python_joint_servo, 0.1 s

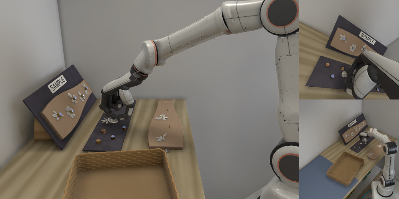R joints 75 7 108 12 34 -39, 272 -562 60, 2 -1 -100, 51 -86 2, 0, tips 24 54 154, 26 78 157, 9 62 103, -14 57 92, -30 56 83. Torso joints 321. Base. Camera 699 259 482, -54 -77 -35, -82 58 -1
arm.servo_j([1.310, 0.123, 1.888, 0.213, 0.593, -0.682])
arm.gripper.move(0.000)
arm.move_thumb(0.024, 0.054, 0.154)
arm.move_index(0.026, 0.078, 0.157)
arm.move_middle(0.009, 0.062, 0.103)
arm.move_ring(-0.014, 0.057, 0.092)
arm.move_little(-0.030, 0.056, 0.083)
torso.move(0.321)
base.move(0.000, 0.000, 0.000)

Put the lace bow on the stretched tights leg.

arm.servo_j([1.331, 0.107, 1.900, 0.043, 0.560, -0.413])
arm.move_index(0.026, 0.077, 0.156)
arm.move_ring(-0.014, 0.057, 0.091)
